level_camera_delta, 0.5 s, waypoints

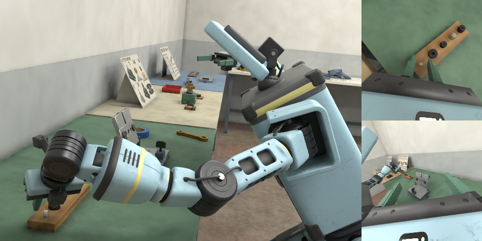R 128 129 1666, -77 7 -63, -63 -4 77, 110. L -270 417 877, -34 76 55, 85 0 53, 30. Base. Camera 473, 2 22 97, 100 -9 0

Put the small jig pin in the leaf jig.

R500500500 L500515501500500500470 B500500500
